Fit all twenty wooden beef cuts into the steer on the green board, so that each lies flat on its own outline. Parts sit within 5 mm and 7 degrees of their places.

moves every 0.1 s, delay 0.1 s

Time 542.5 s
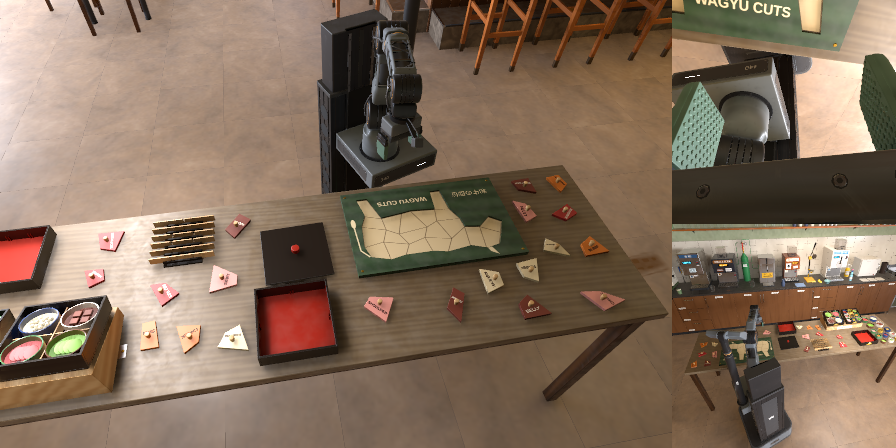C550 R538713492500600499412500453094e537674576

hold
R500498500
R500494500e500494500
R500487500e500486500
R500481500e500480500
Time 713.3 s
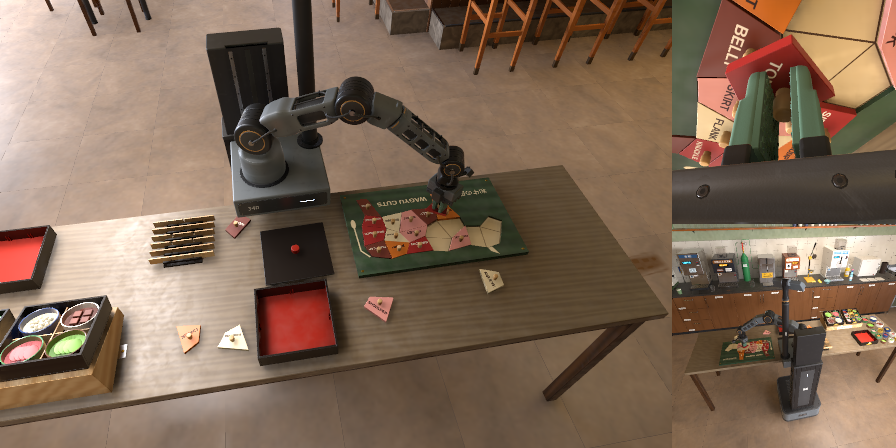C550 R578772489500600500571500430012e506679501

R500499502 B471499534
B460498547
R500499503 B451497557
R500500502500499500500 B443497564
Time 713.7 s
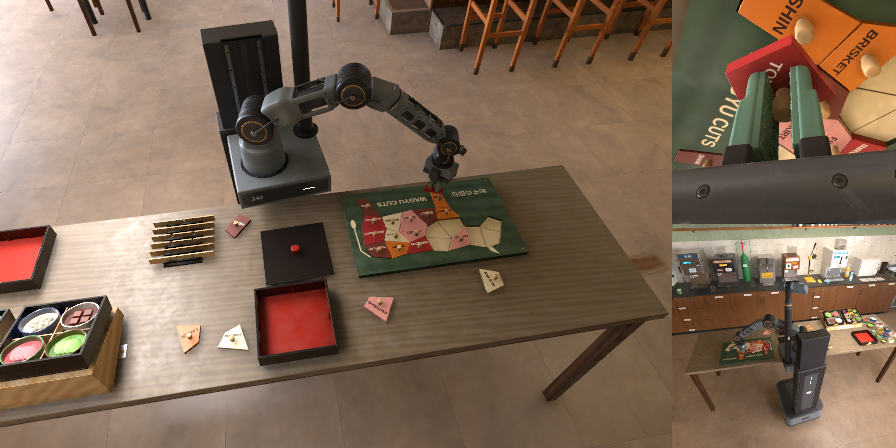C550 R578772518500600500578500438012e506679519

B437496570
B434495575
B434495576
B435495572
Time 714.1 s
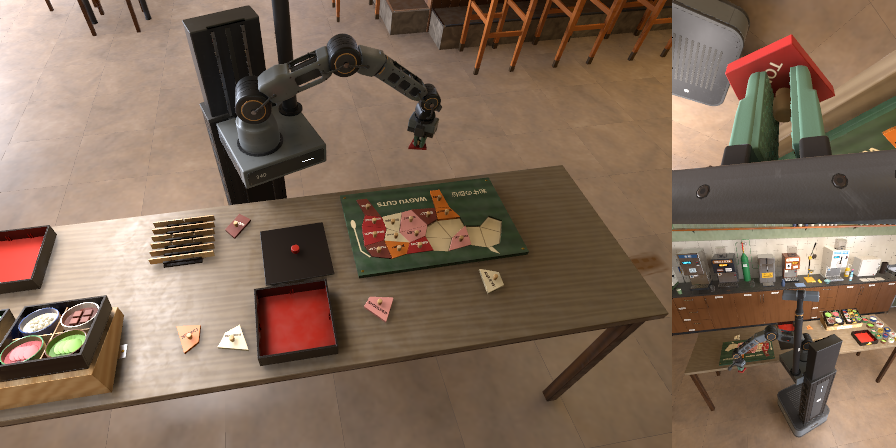C550 R570772576500600500590500457012e500679559

R500499499 B438496568
B444496562
B452497553
B462498542
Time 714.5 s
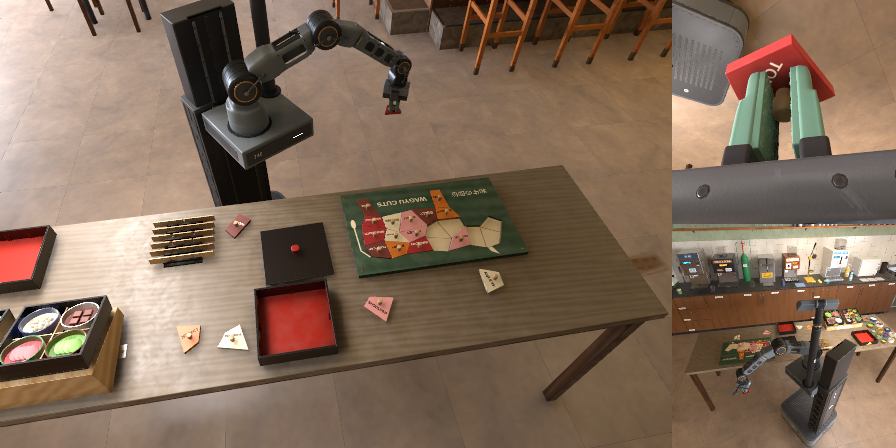C550 R550772627500600500597500476012e484679597

R501500498 B473499529
R501500497 B485499516
R501500497 B497499506
B509499506
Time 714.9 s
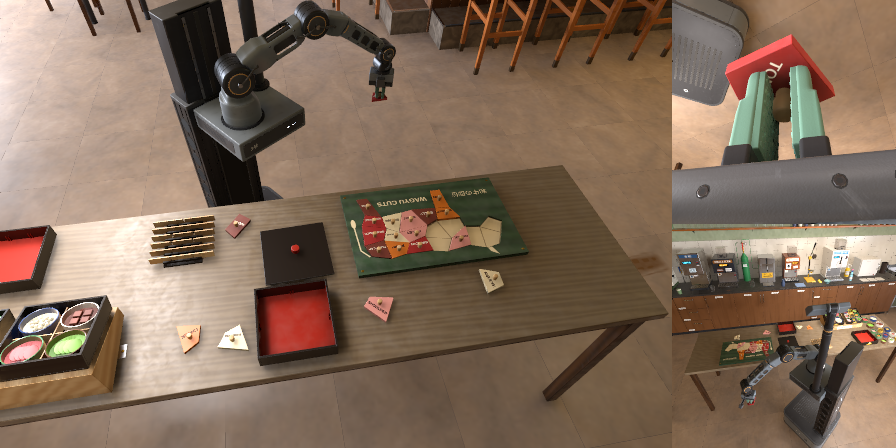C550 R540772645500600500599500483012e475679614

B522500513
B533500523
B544501531
R500500500 B552502535
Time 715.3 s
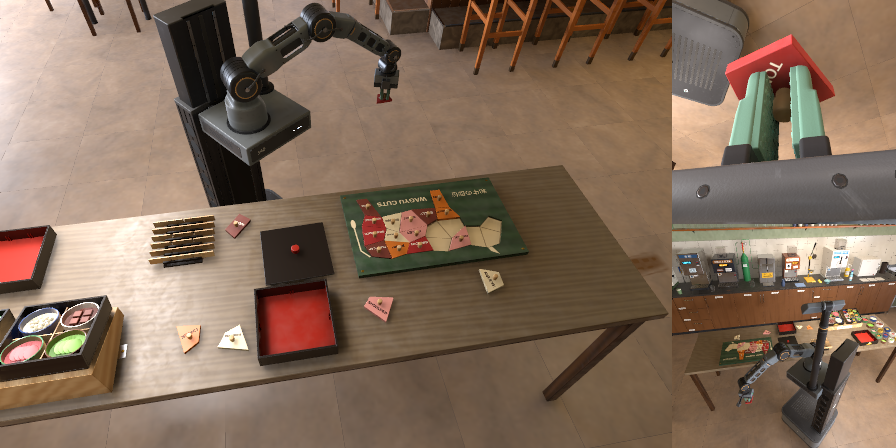C550 R546772641500600500599500486012e480679610

B559502538
B564502537
R500500500 B567503538
B568503540
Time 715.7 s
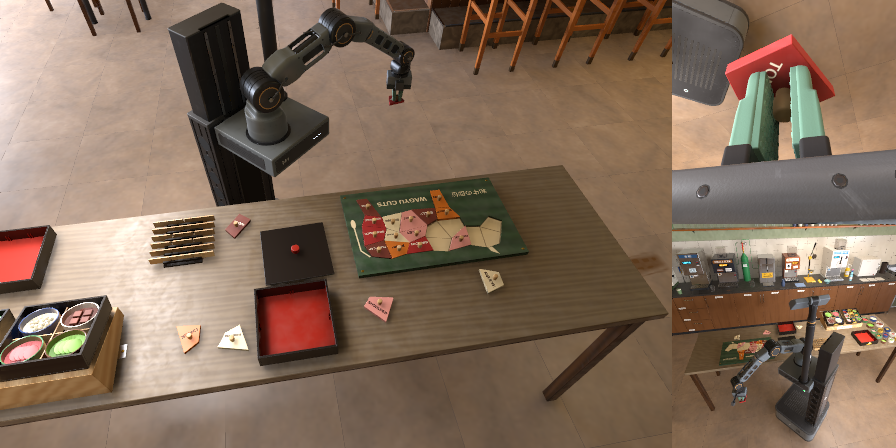C550 R559772639500600500600500496012e495679601

B566503538
B562503534
B556502531
B547502525
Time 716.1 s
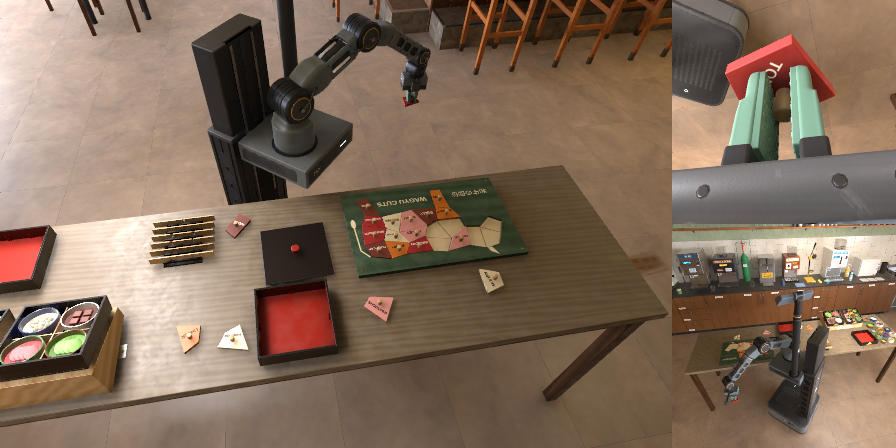C550 R573772638500600500600500508012e514679593

B538501519
B527501514
R500500499 B515501507
B505501501
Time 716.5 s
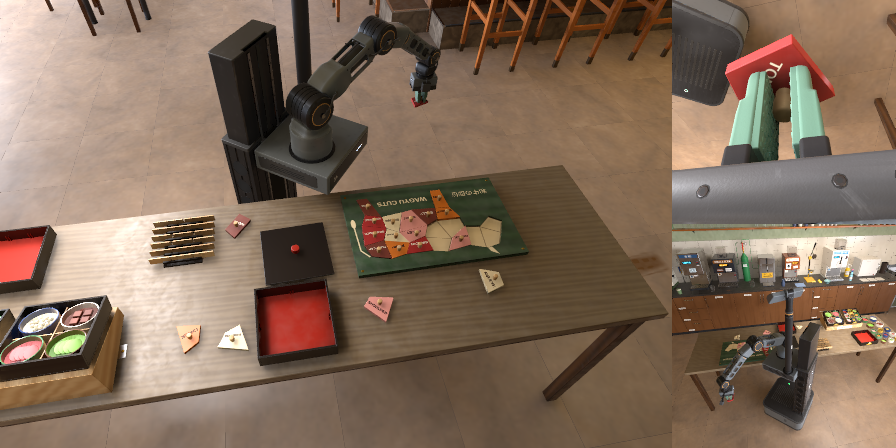C550 R581772637500600500599500513012e527679588

R499499500 B502501491
R500499500500501500500 B504501479
B508501467
B510500457
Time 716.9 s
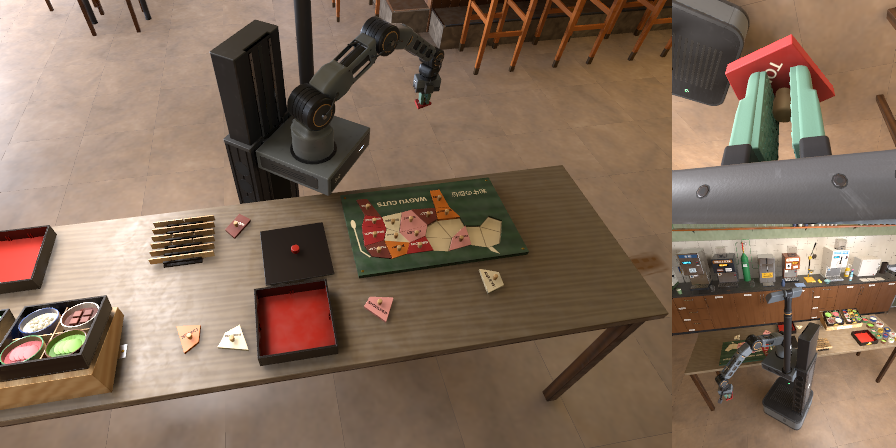C550 R586772632500600500600500509012e529679586

R501500499 B513500449
B515500440
R501500499 B517500433
B518499425
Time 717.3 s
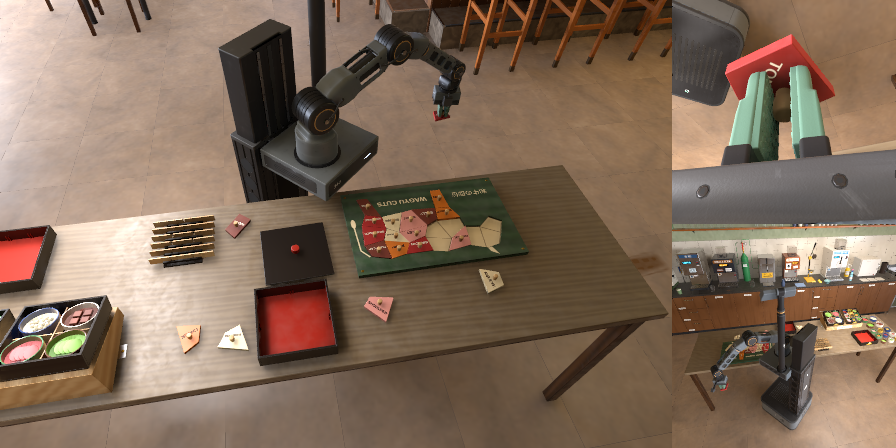C550 R602772609500600500600500494012e538679574

R500499499 B519499420
B520499417
B521499415
B522499414
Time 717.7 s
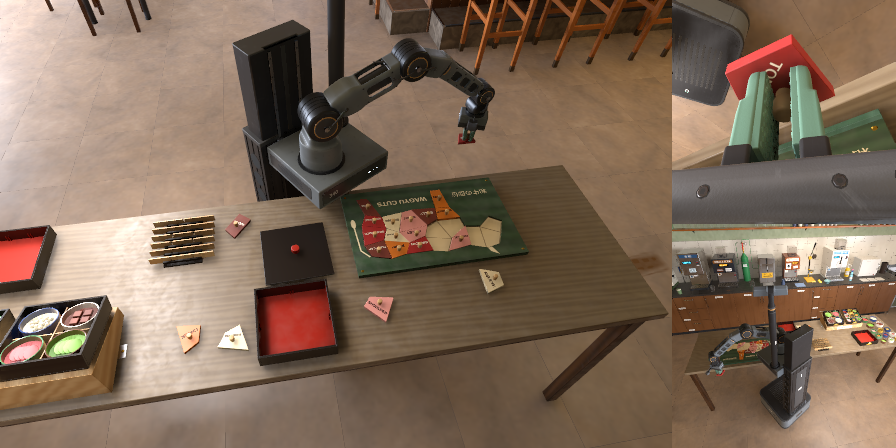C550 R619772571500600500596500472012e549679551

R500500499 B521499415
B520499418
B519499422
B518499427
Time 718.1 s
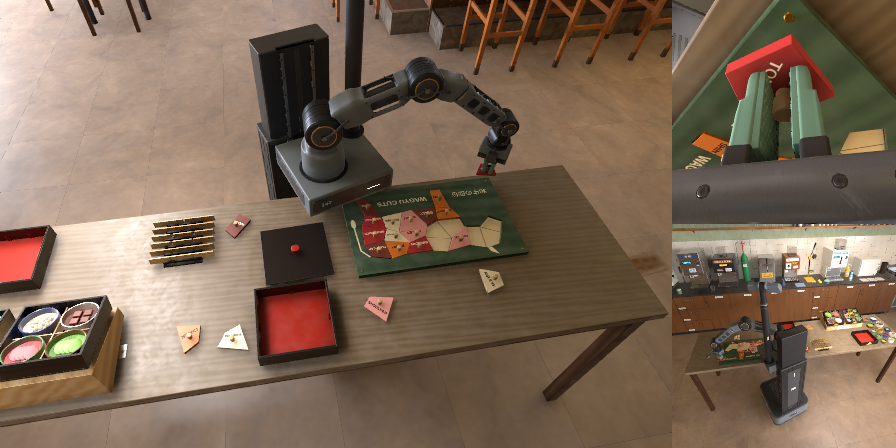C550 R627772528500600500587500450012e555679526

R499500501 B516499434
B514499443
B512499454
B510500464
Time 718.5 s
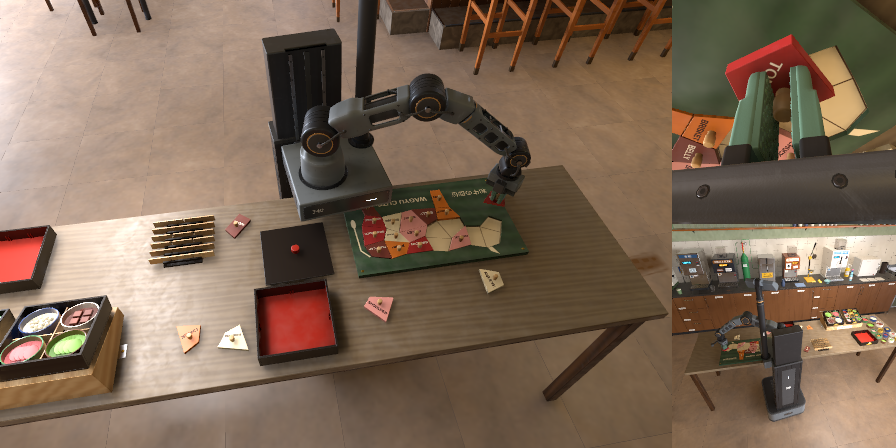C550 R627772496500600500576500435012e555679505

R500500501 B507500475
B504500486
R501499502
hold
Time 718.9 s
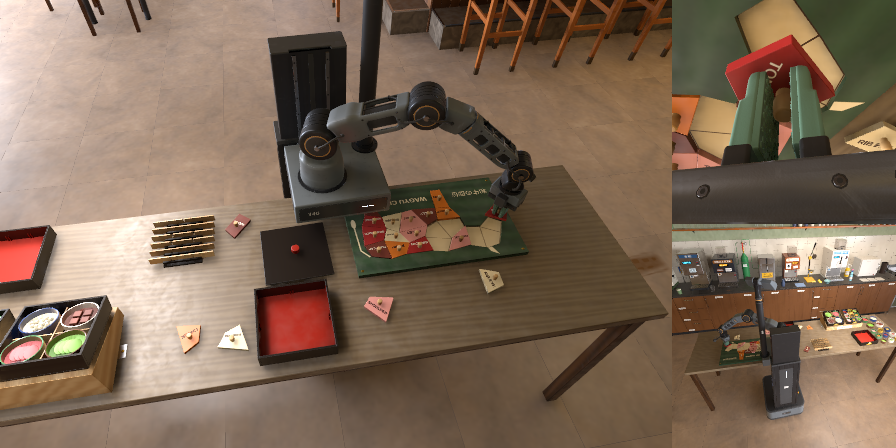C550 R625772483500600500572500430012e553679495

R500500501
hold
hold
hold
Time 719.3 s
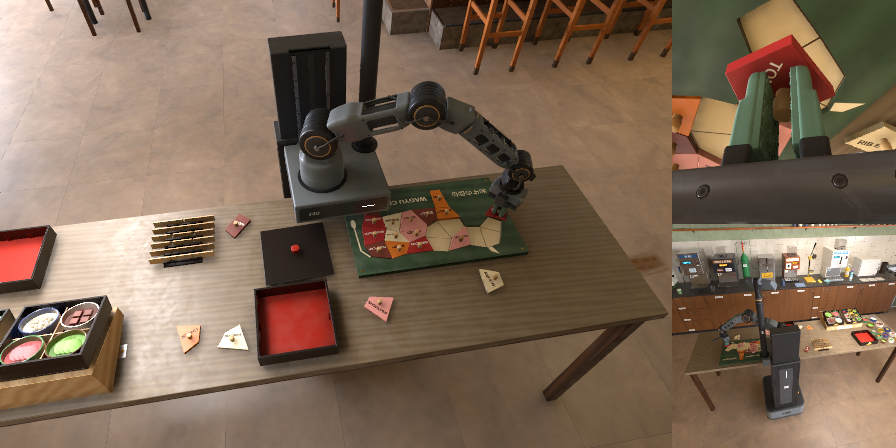C550 R625772484500600500572500430012e554679496

hold
R501512501500499500500
R503523501
R502526501500499500500
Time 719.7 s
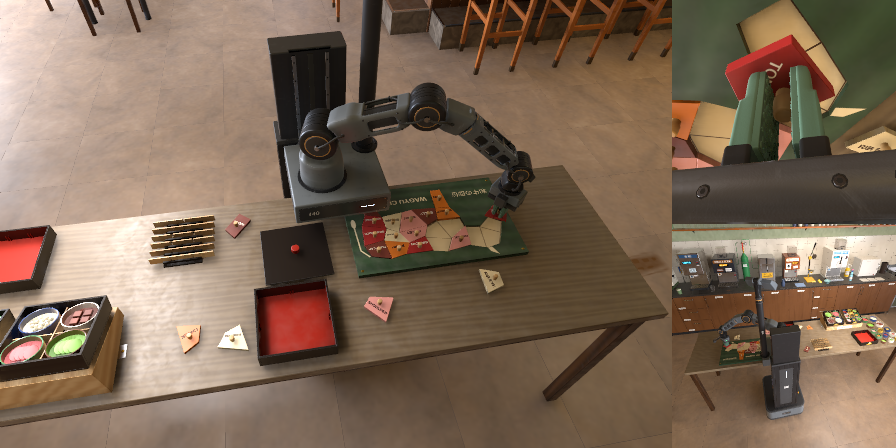C550 R626775485500600500572500431012e554680496

R501519500
R500512500
R500508500
hold
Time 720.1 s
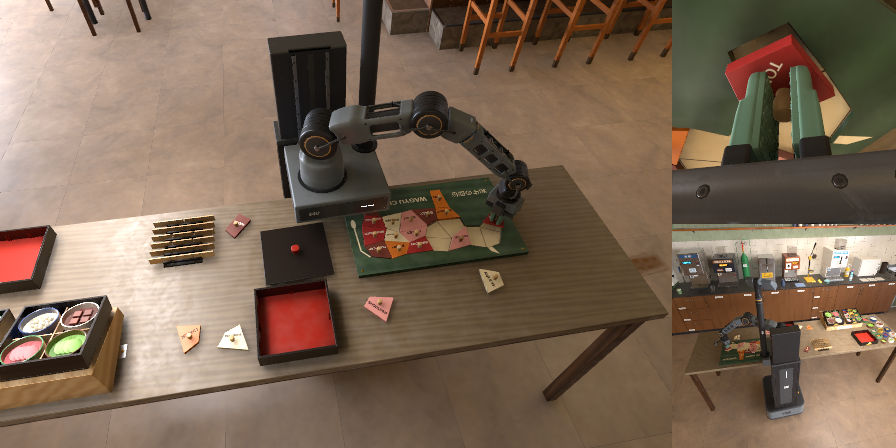C550 R626783485500600500573500431012e556686496

hold
R499500500
hold
R500500500500500499500
R499502500501500497500
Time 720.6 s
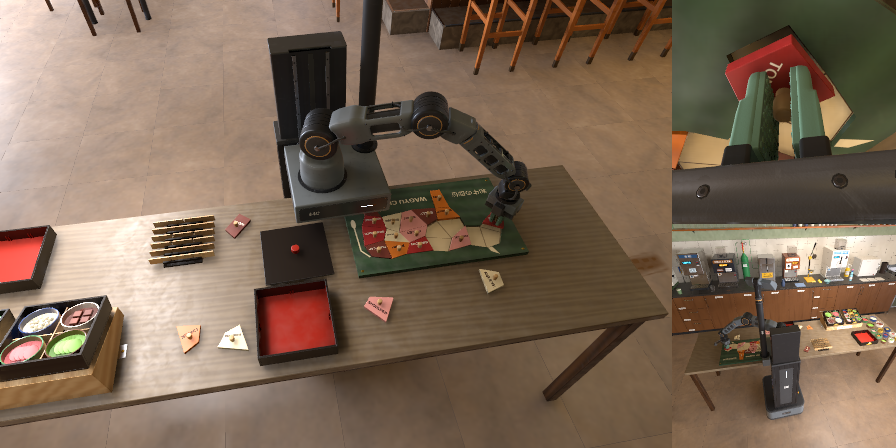C550 R626784485500600500573500431012e557687496

R498503499502500494500
R499504499502500495500
R500504499501500497500
R499504500
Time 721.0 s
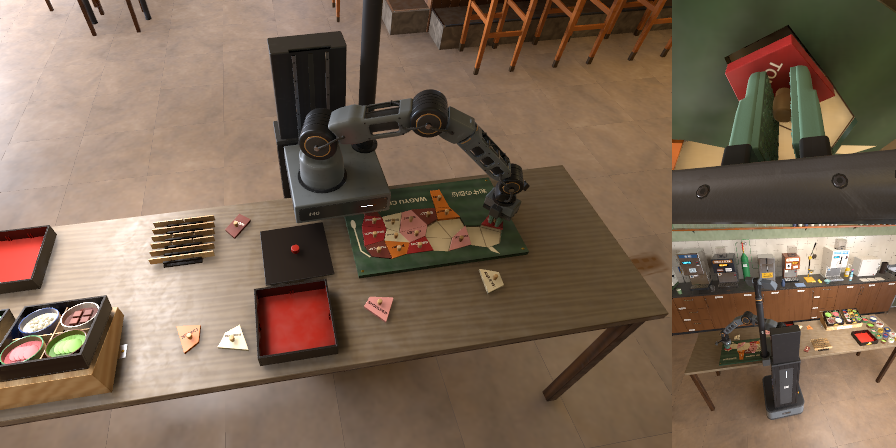C550 R626785484506600502573497431012e556684495

R497502500
R497502500499500503500
R498503500498500506500
R500504500498500506500
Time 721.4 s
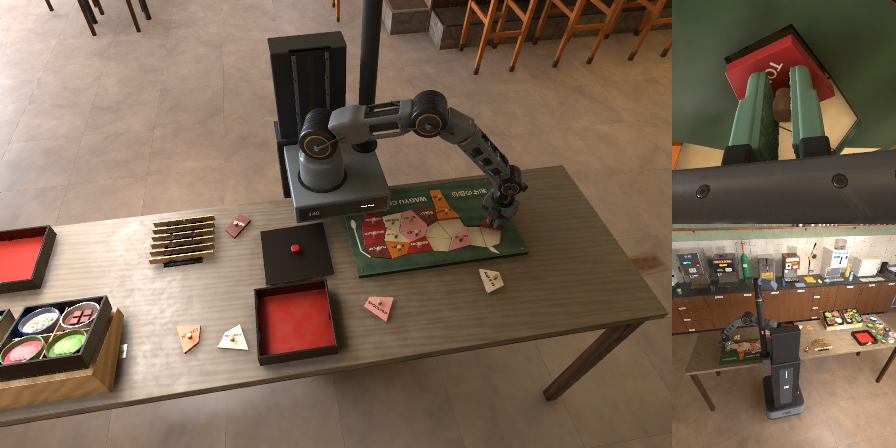C550 R625786484504600501573498431012e556685495

hold
R500502501
R502502502
hold
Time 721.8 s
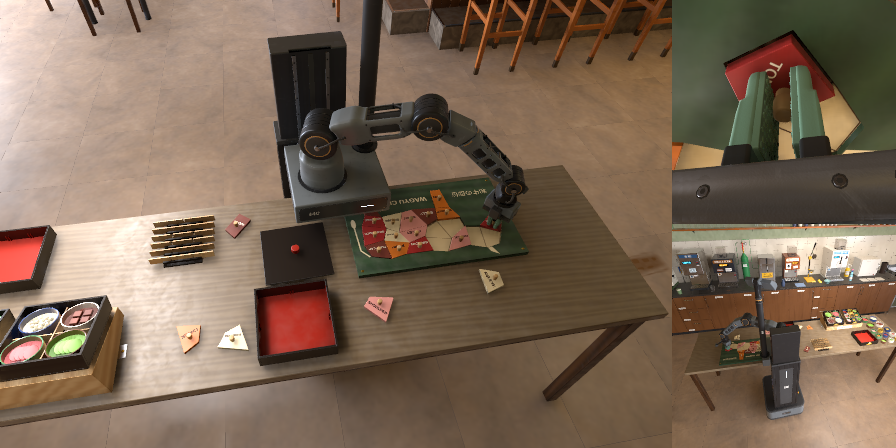C550 R625787485500600500573500431012e557688495

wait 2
R500500500
R500500500500500500510
R500500500500500500509
hold
